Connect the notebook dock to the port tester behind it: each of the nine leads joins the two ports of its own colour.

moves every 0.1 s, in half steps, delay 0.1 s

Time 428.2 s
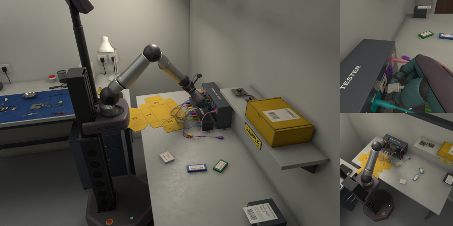C532 R558714607565576508514499401005t509533624i519560626m507545563r489544555l478542550e472615588

Rt508523492i504478491
Rt507520494i504480493
hold
hold
Rt506524492i502477491
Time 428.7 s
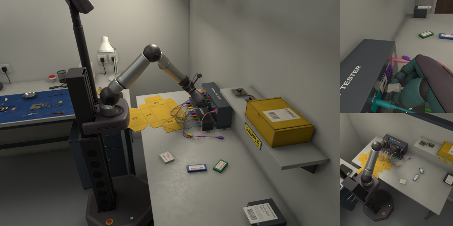C532 R558714607565576509514499401006t511532625i518560626m507545563r489544555l478542550e472615588

Rt507528490i502474488
Rt508531488i502471486
Rt510533486i501469484
Rt510527490i503475489
Rt509521494i503481493m500500499
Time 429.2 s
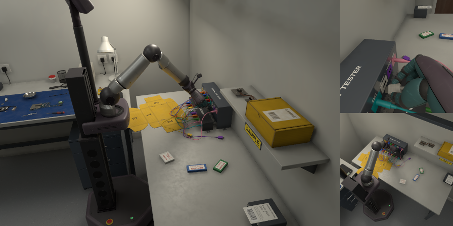C532 R558714607565576509514499401005t507532624i516559626m507545563r489544555l478542550e472615588

hold
hold
Rm500500501
hold
hold
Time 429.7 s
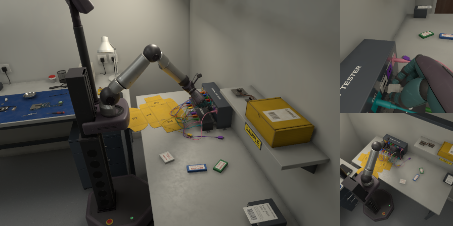C532 R558714607565576509514499401007t510531625i515560626m507545562r489544555l478542550e472615588

hold
hold
hold
hold
hold
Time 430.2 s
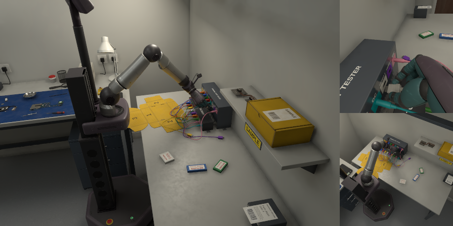C532 R558714607565576509514499401007t511531625i515560626m507545563r489544555l478542550e472615588

hold
hold
hold
hold
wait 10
R493498497t505521493i503482493
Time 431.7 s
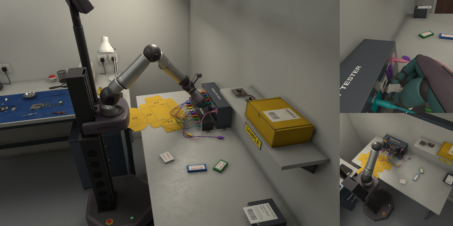C532 R558714607565576509514499401007t511531625i515560626m507545563r489544555l478542550e472615588

R487498495t505519494i503483494
R477502487501500504500t505518495i503485495
R471508479500498510500t504516496i503485496
R470518467499496520500i502486496
R474524459498494528500t503515496
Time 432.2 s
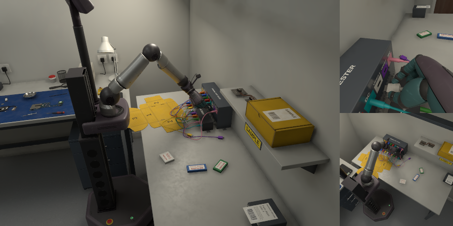C532 R555715605563577509515499401007t513531625i517561627m507545563r489544555l478542550e471614587

R480532460498496528500t502515496i501485495
R486534469497496524500t503517495i502483494
R489530481t503519494i503482493
R493524490t503520494i503480493
Rt503522493i503479492
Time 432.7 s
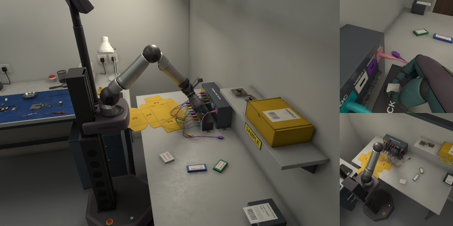C532 R551721599550586509518500402007t514531625i516561627m507545563r489544555l478542550e472614582

R497506495t503524492i503478491
Ri504478492
hold
Rt504523492
hold
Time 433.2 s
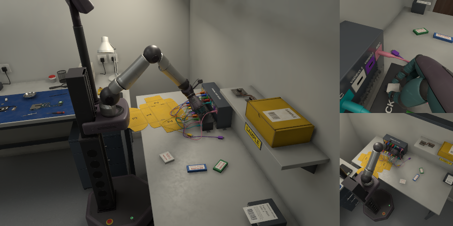C532 R551722599549587509518500402006t513532625i517561627m507545563r489544555l478542550e473615582

Rt504521493i502479492
R496502498t504519494i502481493
R494506499t503517495i502483494
R491510497t503516495i503484495
R488510496t503515496i502485496
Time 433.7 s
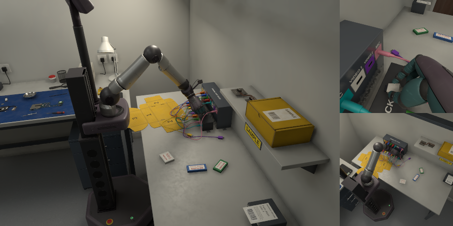C532 R551723599549587509518500402007t513532625i516561627m507545563r489544555l478542550e473615582

R485510496i502486496
R486508497t502514497
Rl501500501
Ri502487496r500499501
Rt502514496
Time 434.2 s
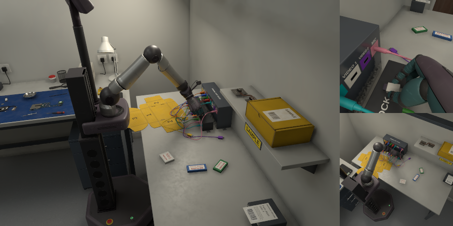C532 R549725599550586509518500402007t514531626i516561627m507545563r489544556l478542551e473615583

Ri501487496m500499501
hold
Rt501513496
hold
Rt501510497i501490497
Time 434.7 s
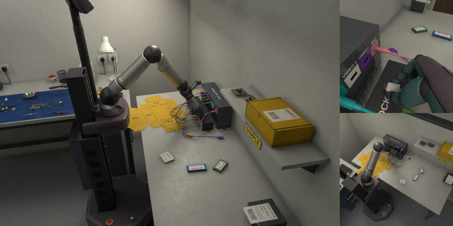C532 R549725599550586509518500402007t514531626i515561627m507544564r489543556l478542551e473615583

Rt501503499i501497499
Rt500499500i500501500
Rt500497500i500503500
R499500498t500495500i499505500
Rt500492499i499509498m500501503r500500502l500499501
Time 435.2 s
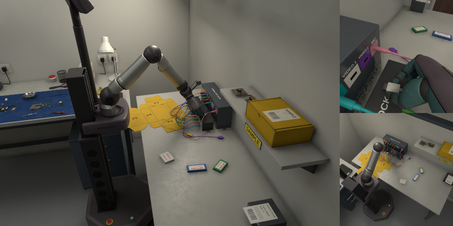C532 R549725599549586509518500402010t514529625i515563627m507545564r489543556l478542551e473615583

Ri499506499m500500504r500498506l501498505
Rt500495499i500502499l500499504
R498498497500498500500i500498500m500497505r500499503l500499503
R495500496500494500500t501500500m499498505r500500502l500500502
R491502494500488500500t500503500r500500502
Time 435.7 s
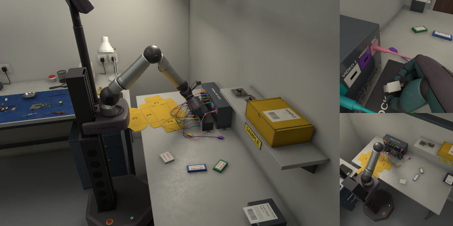C532 R549725599549587509518500402019t515522624i515569626m507543570r490541562l478540556e473615583

R487504492500484500500t500504500l501500502
R484504491500482500500t500502500i500497500m500501503r500499503l501499503
Rt500507499i501491498m500501501r500500501l501500501
R492504496t500512497i502486496m500501498r500500498l501501498
Rt500513497m500500497l501500497
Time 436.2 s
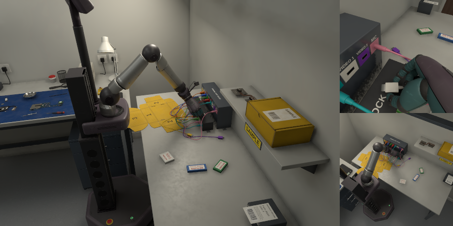C532 R547725598548586514527500404011t516527624i516563625m506543573r490540565l479539558e471613581

Rt499503500i500497500m500500497r500500497l501500497
Rt498498500i499503501m500500497r500500497l500500498
Rt499502500i500498500r500501498l500501499
Rt499508498i501492498m500501498l500501499
Rt500514496i502487496m500501498r500501498l500501498
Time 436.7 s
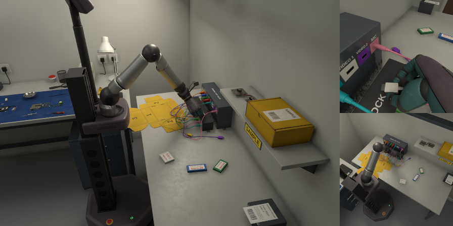C532 R547725598548586514528500404010t517527624i516562625m506543568r490541561l479540555e471613581

Rm500500497r500501497
R498500497t500515496i502488496m500500497l500501498
R498494497i502488496m500500497r500501498l500501498
R498488497m500501498r500501498
R499480498t499512497i501490497m500501498
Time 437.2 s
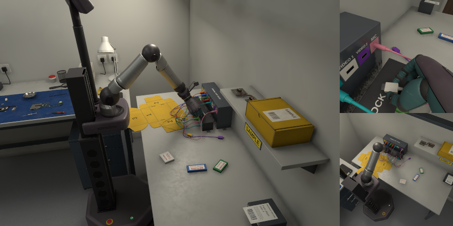C532 R546725598548587514528500404008t517529624i516560625m506544564r490542557l478542552e471613581

R499474498t499507499i501494499
R499474498t499505499i500495499
R499480498i501494498m500500501
R499488498
Rt500505499r500500501l501499501
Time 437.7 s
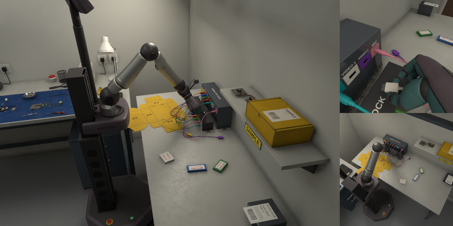C532 R546721598548587514528500404009t516529624i516561625m506545563r490543556l478542551e469610580

R499496498
hold
Rt501507499
hold
R499496498502502499500
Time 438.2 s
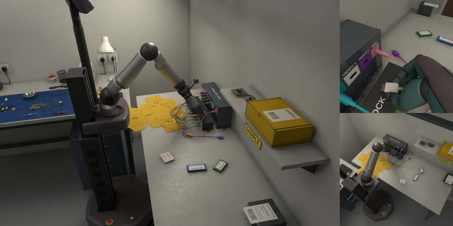C532 R547721598548587514528500404009t516529624i516561625m506545564r490543557l479541552e469610580

R499494503503506498500
R503488508508512494500
R505482514512520492500
R508476519516528489500
R510472522518532488500
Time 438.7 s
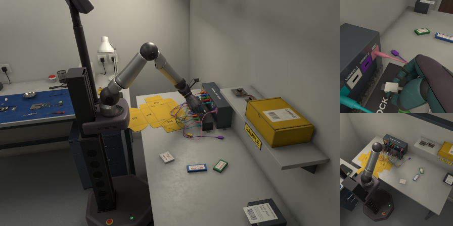C532 R547719599551585514521503402009t517529625i516561625m506545564r490543558l479541552e469610580

R511472524520534486500
R513472523519534485500
R518478519515528487500
R526484516510520490500
R528492512507512495500
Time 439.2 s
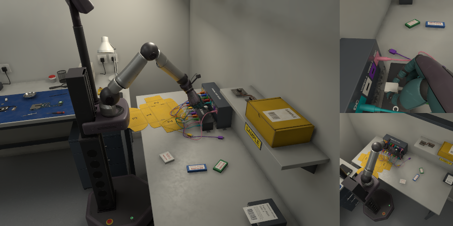C532 R551714604562578511501514401009t517529625i516561625m506545564r490543558l479541552e469611583

R527496508
R519498504
hold
hold
R501498497501500497500
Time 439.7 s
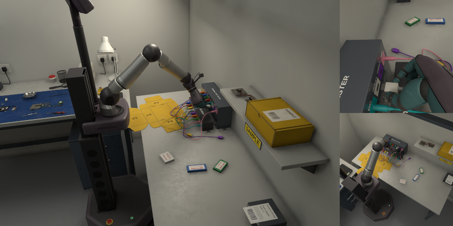C532 R555714605563577510497516401009t517529625i516561625m506545564r490543558l479541552e472613584

hold
hold
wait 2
R502496499499498503500
R506494501499496506500
R508494502
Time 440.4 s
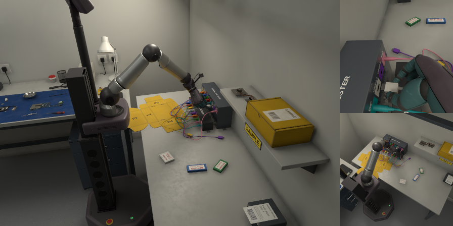C532 R555713605564576511497516401009t517529625i516561625m506545564r490543558l479541552e472614584

R510496500501498504500
R508498502
R507498500t500506498m500499501
hold
hold
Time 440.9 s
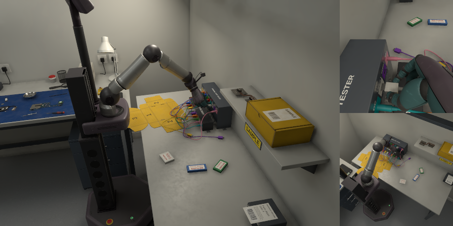C532 R557713606561578511498516401009t516529624i516561625m506545564r490543558l479541552e472614583

Rt501507498i501493498
Rt501508498i501491498m500501499r500500499
Rt501509498i501490497l500501499
Rt502510497i502488496
Rt502515495i503484494
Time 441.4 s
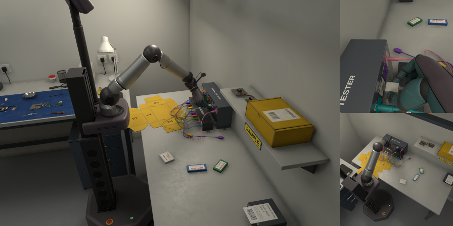C532 R558713606561578511498516401008t516530624i515561625m506545564r490543557l479541552e472614583

Rt503526490i505474489
R502500499t504532487i506469485
Ri506469484
R503500501500502500500t504532486i506469484
R504500499501502497500m500500499r500501499
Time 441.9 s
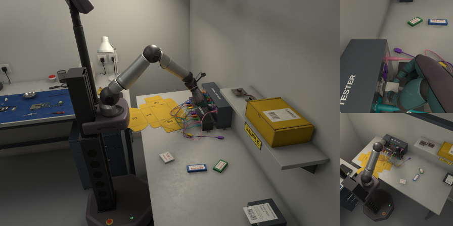C532 R558713606561578511498516401007t516531624i516560625m506545563r490543557l478542551e473615583

R506500501501504497500
R506502501502504492500
R506502501502504489500
R506504501503504483500
R507506500505502482500
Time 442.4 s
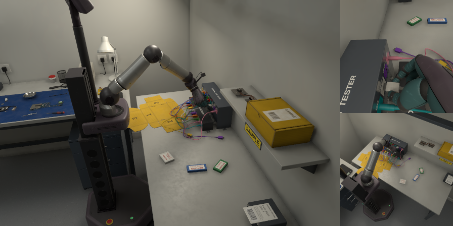C532 R558713607564576510496516401006t515532623i516560625m507545563r490543556l478542551e473615584

R507506500504502481500
R507504500505502482500
hold
R507502500502500492500t507531487i506468484
hold
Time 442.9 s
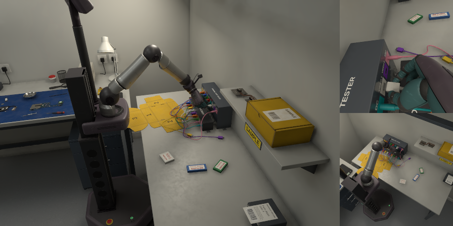C532 R558714607572569511496519402006t515532623i516560625m507545563r490543556l478542551e473615587

hold
hold
hold
R510494500500500510500
R512492499498500521500
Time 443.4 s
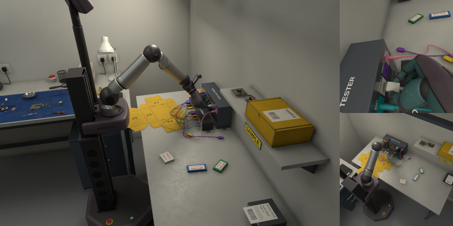C532 R558714607573568511497519402006t515532623i516561625m507545562r490543556l478542551e473615587

R514488500495500532500
R514486500493500536500
R514486500494500538500
R514490500495500535500
R511496498499500516500
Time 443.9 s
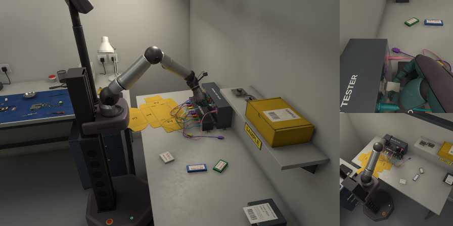C532 R559713607557582508493514401006t515532623i516561625m507545562r490543556l478542551e474617585

R508502497503498493500
R503506498506498474500t508530486
R503508498507500464500
R503510498507500461500e485488525
R503510498507500464500
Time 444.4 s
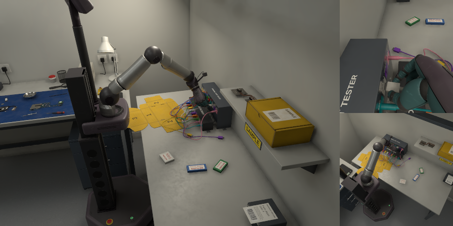C532 R559713607562578509494516401006t515532623i516561625m507545562r490543556l478542551e474617584

R506506498505500472500
hold
hold
hold
R508498497
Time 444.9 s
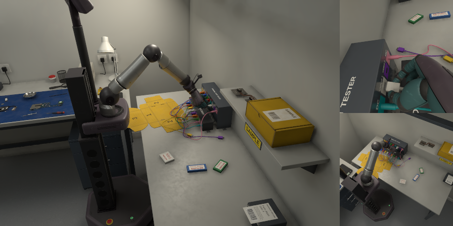C532 R559714607572568511497519402006t515532623i516560625m507545562r490543556l478542551e472615588

hold
hold
R509496496500500510500
R511492498498500521500
R513490498495500532500t509531487
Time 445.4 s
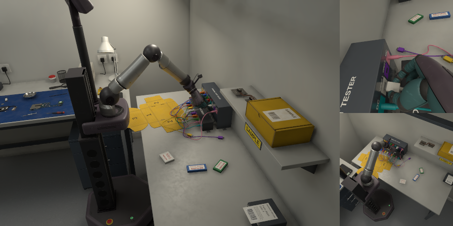C532 R559714607571570510496518402006t515532623i516560625m507545562r490543556l478542551e472615588

R515488497495500535500
R515488497494500538500
R515488497495500535500
R515492497496500527500
hold
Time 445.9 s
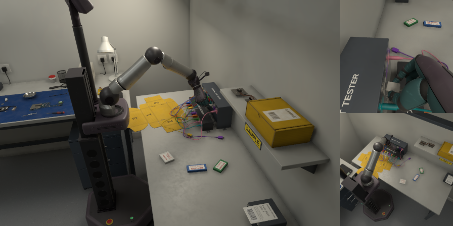C532 R559713607553585507492513401006t515532623i516560625m507545562r490543556l478542551e475618585

hold
hold
hold
hold
R508502494504500488500
R505504494505500475500
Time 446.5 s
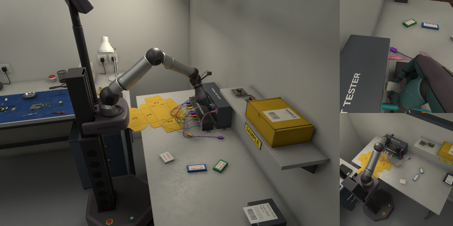C532 R559713607548587507492512401006t515532623i516560625m507545562r490543556l478542551e476619585

R504508492506500467500
R504508492506500462500
R505510494507500461500
R505510494508500463500
R507506495507500471500
